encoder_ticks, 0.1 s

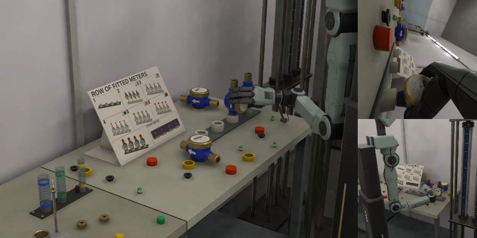R joints 18 -7 104 93 -82 -139, 526 122 99, 80 53 -28, -35 80 49, 81, tips 22 5 148, 28 104 150, 6 105 150, -15 105 145. Torso joints 650. Base. Camera -1325 1572 941, 79 -49 -37, -53 -85 0
2254,1969,3229,3110,1111,461,81,22,5,148,28,104,150,6,105,150,-15,105,145,650,0,0,2048

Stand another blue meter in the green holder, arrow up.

2253,1969,3231,3106,1112,464,88,20,2,149,28,111,150,6,110,150,-15,110,145,650,0,0,2048
